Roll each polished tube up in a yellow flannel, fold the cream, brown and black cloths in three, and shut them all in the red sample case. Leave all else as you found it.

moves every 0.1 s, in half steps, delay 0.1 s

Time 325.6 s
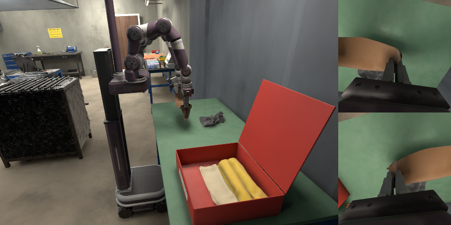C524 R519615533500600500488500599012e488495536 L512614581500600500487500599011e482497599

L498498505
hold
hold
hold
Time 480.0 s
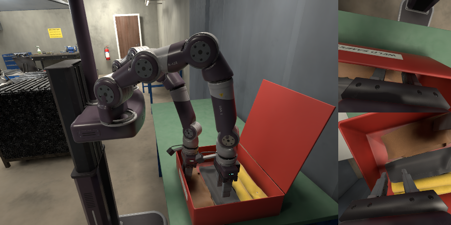C524 R539636378500600500488500599040e517513385 L509652417488599494488504599040e488537446

L496502510
L496500510
L497498510
L499498507
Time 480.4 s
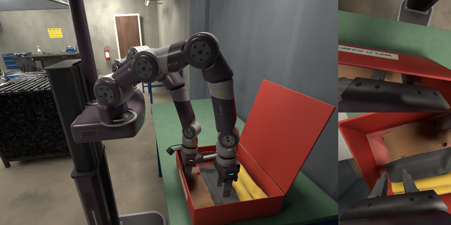C524 R539636378500600500488500599040e517513385 L509653418488599494488504599040e489537447

L498500505
hold
hold
hold
L499488503
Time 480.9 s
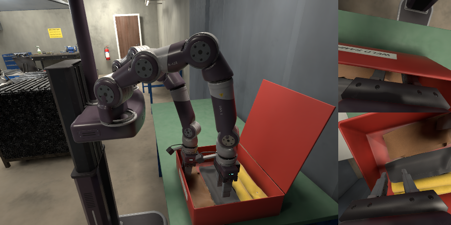C524 R539636378500600500488500599040e517513385 L509653419488599494488504599040e489537447

L500480504
L500474506
L502474506
L515466505502500495500
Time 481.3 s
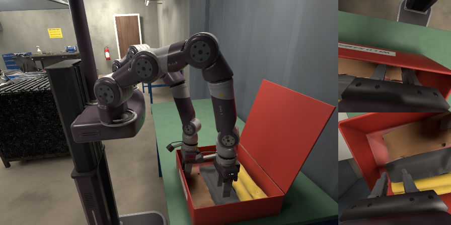C524 R539636378500600500488500599040e517513385 L509649420489599494488505599040e489534447

L528460506505500491500
L536456505506500489500
L535456507506500489500
L535454507506500489500
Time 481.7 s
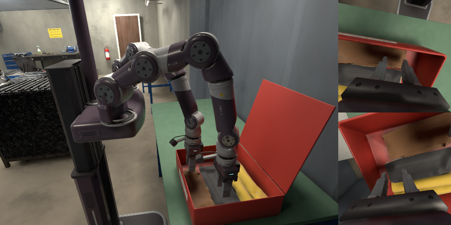C524 R539636378500600500488500599040e517513385 L516641421495600497488502599040e489528449

L533458506507500491500
L521472504504500494500
hold
hold
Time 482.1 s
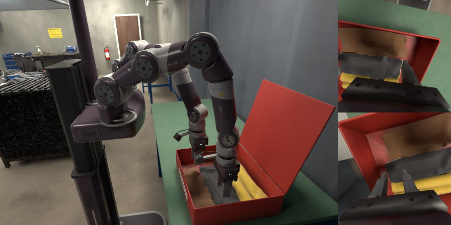C524 R539636378500600500488500599040e517513385 L521634422500600500488500599040e489523450

hold
R498466501500500500482 L497470503
R498434501 L498440505
R497418503 L497426508
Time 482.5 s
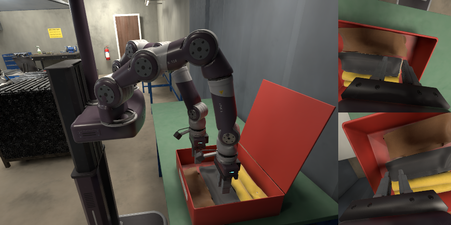C524 R540631378500600500488500599022e516511385 L522630422500600500488500599040e488521450

R495422504500498500500 L494430513
R493430503500488500500 L491440536
R489438504501476502500 L485452564
R487442505501468502500 L482458578
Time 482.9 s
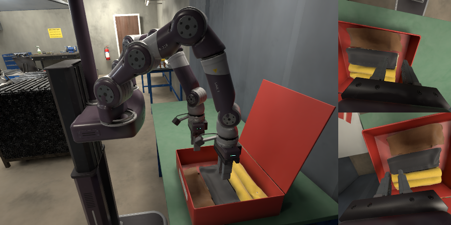C524 R539616378501600500482500598022e509498387 L520617427500600500488500599040e485509454

R485442506500468500500 L481458581
R485442506500468500500 L478458580
R485444506500468500500 L478462580
R485452506500466500500 L478476575
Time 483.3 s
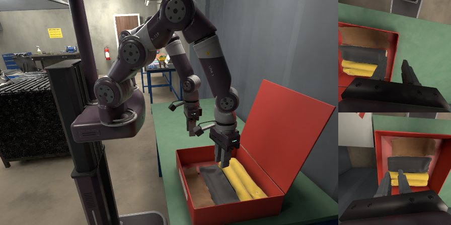C524 R536604379501600500460500591022e502488389 L516609443501600500488500599040e482497465

R485458506500464500500 L477490572
R485462506498464501500 L476498570
R486462508497464499500 L475500568
R486462508499462498500 L475500568
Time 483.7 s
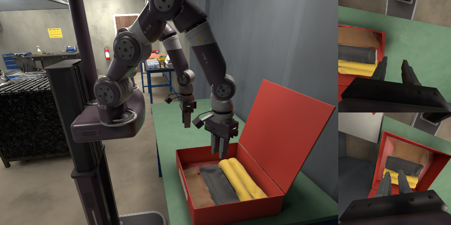C524 R533596380501600499437501578022e496482391 L512607458500600500488500599040e480491474

R486460508499462498500 L476498570
R486462508499464498500 L476498570
R486462508500464500500 L475498568
R486462508500464500500 L477498567
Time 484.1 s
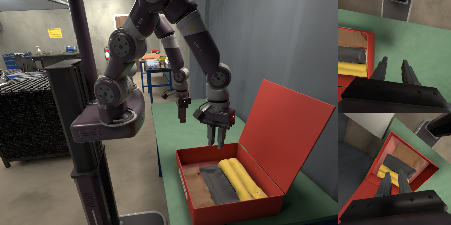C524 R531588381503600499419503558022e489477393 L508607472500600500488500599040e478488481

R486462508499464498500 L475500568
R486462508499462498500 L475500568
R485462506499462498500 L475500568
R485462506499464498500 L475500568501500502500
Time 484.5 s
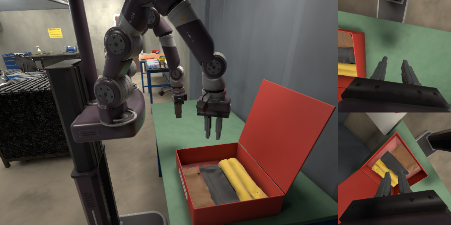C524 R528580383504600500406504534022e482472395 L503607486500600500488500599040e477486489

R486462508500464500500 L478498569
R486462508500464500500 L478498569
R486462508499464498500 L475498568
R485462506499464498500 L477498567
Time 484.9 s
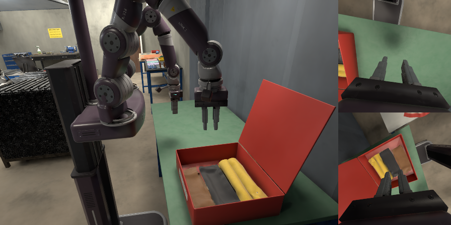C524 R526573384505600500400505508022e475469397 L499607500500600500488500599040e475484498

R487464505499466498500 L478500563
R491476504500478500500 L486500540
L493500516
hold
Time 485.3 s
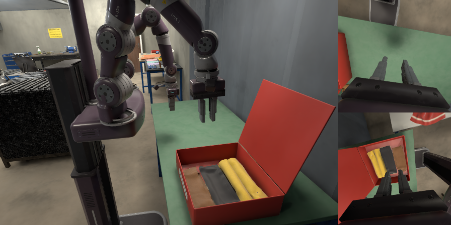C524 R524567385505600501401505488022e468467399 L495607510500600500488500599040e474484506

R499500498500500500500
hold
hold
hold
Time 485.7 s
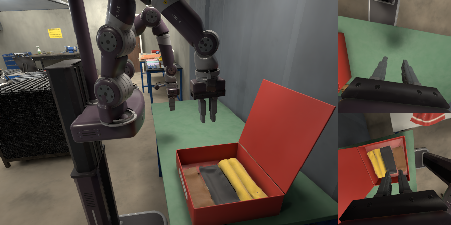C524 R524567385505600501401505488022e468467399 L495607510500600501488499599040e474484506

R496498500
L498498501
hold
hold
hold
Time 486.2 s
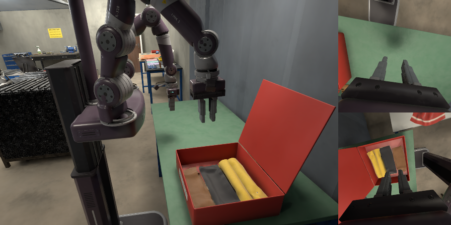C524 R524567385505600501401505488022e468467399 L495607510500600501488499599040e474484506

R496494501 L498494501
R498484501e500484500 L498484501e500484500
R498468501e502466499 L498468501e503468501
R497454499e502454499 L498454501e500454500
R496444500e496452501 L497444499e493448499
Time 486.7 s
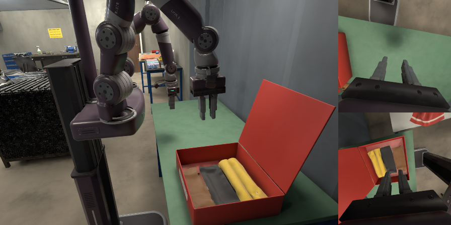C524 R524563385505600501401505488022e468463399 L495603511500600501488499599040e473480506

R496442501e494452502 L497442499e491446499
R498448501e498454501 L496450500e498452501
R498454501e502456499 L498456501e503456501
R498454501e500456500 L498454501e501456502
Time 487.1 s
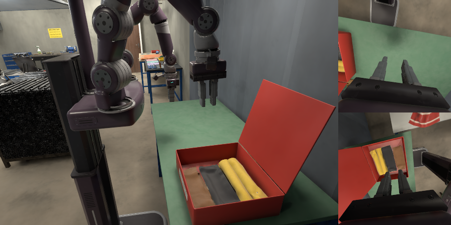C524 R523552385505600501401505488022e467453399 L495592510500600501488499599040e472470505

R498454501e500456500 L498454501e500456500
R497462499e506458498 L498464501e507462501
R497478499e509468496 L498478501e512476504
hold
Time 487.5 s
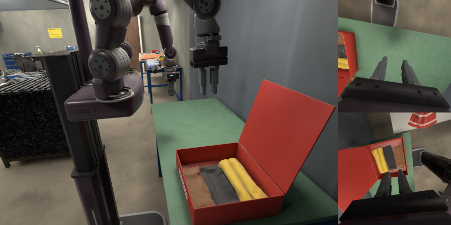C524 R523543385505600501401505488022e468444399 L495583510500600501488499599040e473461505

hold
hold
hold
hold
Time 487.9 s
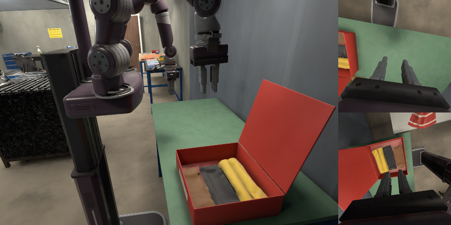C524 R524543385505600501401505488022e468442399 L495583511500600501488499599040e474459506

B503501500
B513502500
B527505499
B540507499
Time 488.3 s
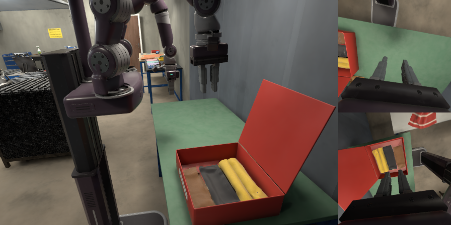C524 R524542385506600501401506488022e470442399 L496582511500600501488499599040e476459506

B549509499
B554510499
B555510498
B552510498
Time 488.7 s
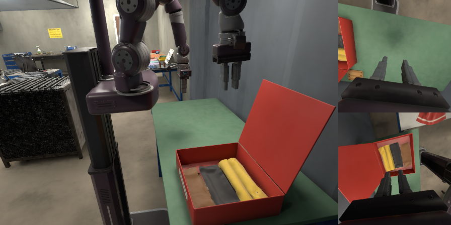C524 R544543391505600501401505488022e489442405 L516583517500600501488499599040e494460512

B544508499
B533506499
B520503499
hold
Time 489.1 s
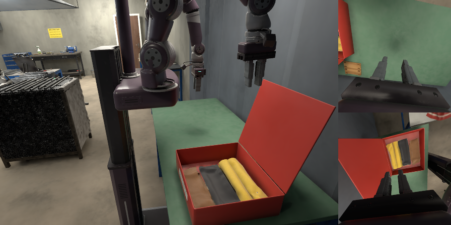C524 R563543397505600500401505488022e506442411 L535583522499600501488499599040e512459517

hold
hold
hold
hold
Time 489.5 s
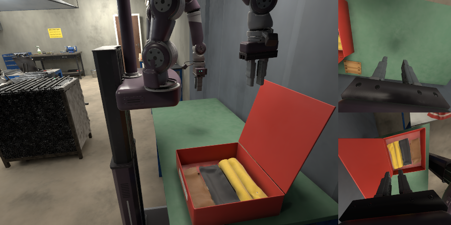C524 R562542396506600501401506489022e508442411 L535582522500600501489499599040e514459518

hold
L503500501
hold
hold
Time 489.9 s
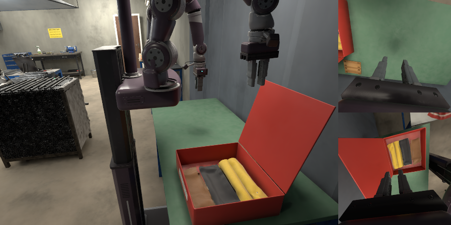C524 R564543396505600501401505489022e508442411 L537583523499600501489499599040e515459518

R522494506
R555494515501500497500
R572494519500498496500
R574494518
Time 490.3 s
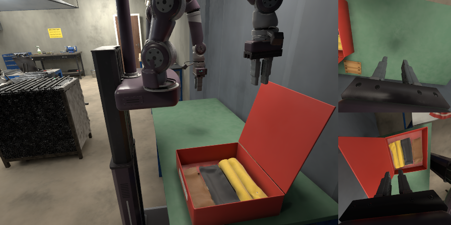C524 R569542398506600501401506489022e512443411 L536582522500600501489499599040e515459518

R571492517500500496500
R568492518
R558498520500500496500
R549506521
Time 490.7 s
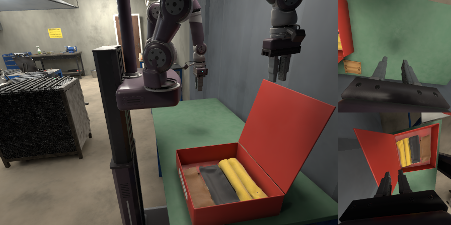C524 R584541401508600501401508488022e522447411 L537582522500600501489499599040e515459518

R546510523501498497500
R546510523
R546508523
R543508522501500497500
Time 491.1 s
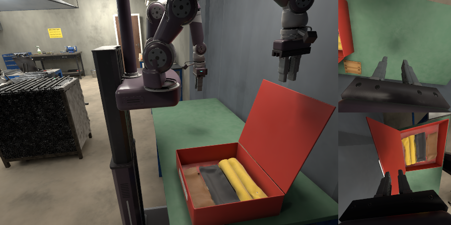C524 R595542406509600501401509487022e530452412 L536582522500600501489499599040e514459518

R525504514
hold
R498498501
hold
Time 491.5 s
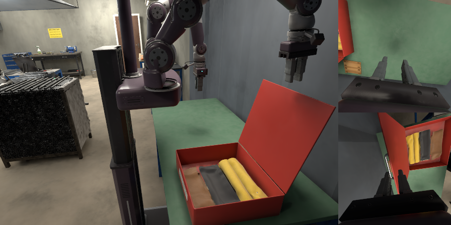C524 R601544408509600501401509487022e534455413 L537582522500600501489499599040e514459518

R500500500
R513504506499500498500
R527510513499498496500
R534512515500498496500
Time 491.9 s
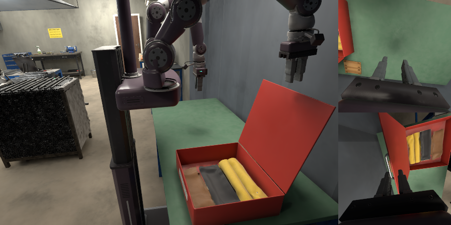C524 R602544409510599501401510487022e535455413 L536582522500600501489499599040e514459518

R536514514500498496500
R530522510499498498500
R522532506499500503500
R512532502
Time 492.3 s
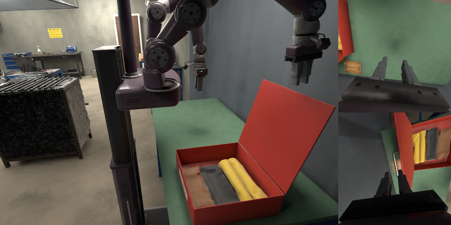C524 R610548411512599501402512486022e541460414 L536582522500600501489499599040e514459518

R504528500501500502500
R502526499501500502500
R500526500499500503500
R498522501499500503500
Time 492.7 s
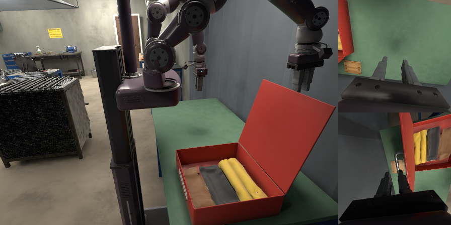C524 R612555412509600501401509486022e546465414 L536582522500600501489499599040e514459518

R498520501499500503500
R498520501499500503500
R498518501499500503500
R498510501501500502500
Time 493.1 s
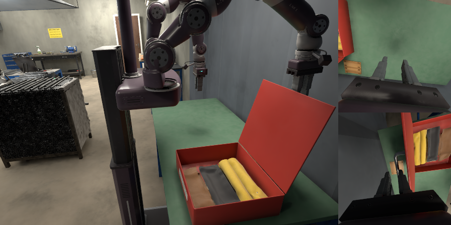C524 R612560412507600500401507486022e548468415 L536582522500600501489499599040e514459518

hold
R496498500
R496498500
R496498500
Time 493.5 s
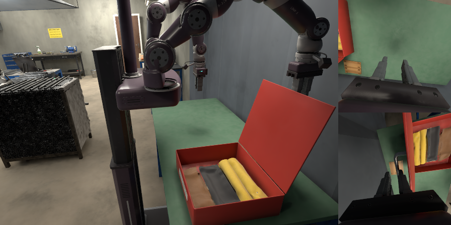C524 R613561412506600501401506486022e549469415 L536582522500600501489499599040e514459518

R491496499
R484496498
R480496497
R478496498
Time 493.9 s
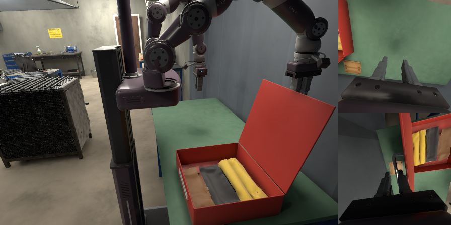C524 R611561412506600501401506486022e548468414 L536582522500600501489499599040e514459518

R478494498
R477494496
R480494497
R480496497
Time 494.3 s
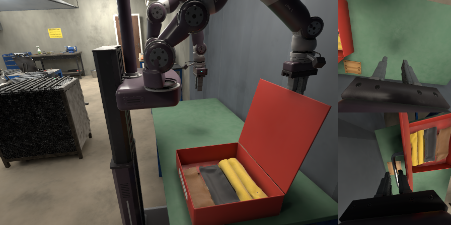C524 R607560411506600501401506486022e546465414 L536582522500600501489499599040e514459518

hold
hold
hold
hold
hold
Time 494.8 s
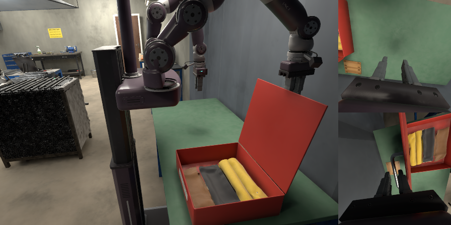C524 R605560411506600501401506486022e544464414 L536582522500600501489499599040e514459518

R497508499
R497518499
R498522501
R498522501
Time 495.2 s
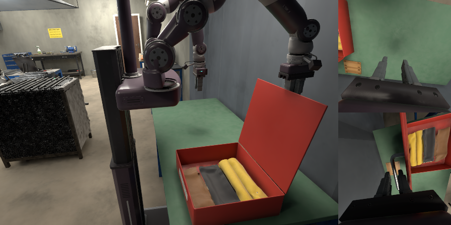C524 R605563411506600501401506486022e545465414 L536582522500600501489499599040e514459518

R498522501
R498522501
hold
hold
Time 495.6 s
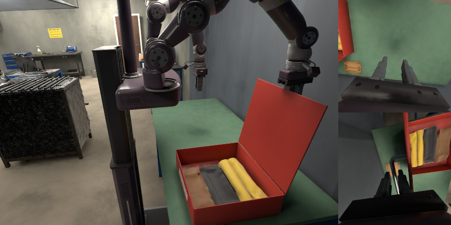C524 R605568411505600501401506486022e547467414 L536582522500600501489499599040e514459518

R497498499
hold
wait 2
R496498501500500500493
R496498500
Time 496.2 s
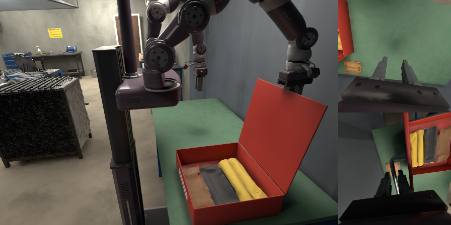C524 R605568411506600501401506486020e548467414 L536582522500600501489499599040e514459518

R496498500500500500494
hold
R497498499500500500497
hold
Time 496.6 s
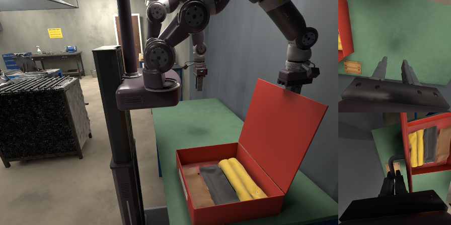C524 R605568411506600501401506486010e547467414 L536582522500600501489499599040e514459518

R498498501500498500497
R498498501500498500497
R498498501499498498497
R496498500499500498497
R496498500
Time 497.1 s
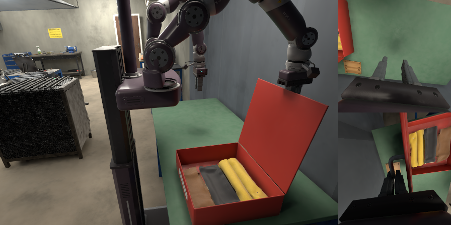C524 R605568411506600501401506486010e547467414 L536582522500600501489499599040e514459518

hold
R494498500
R480494497501498497500
R461490494501498493500
R447488491501500491500
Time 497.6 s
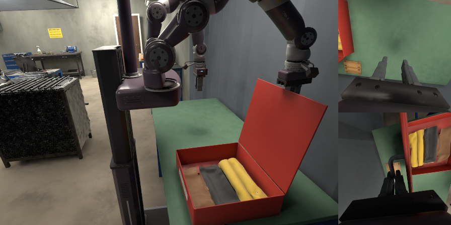C524 R604567411507600501401507486010e546466414 L537582522500600501489499599040e514459518

R438488490499500492500
R434492490500498494500
R431494489501498497497
R431498489
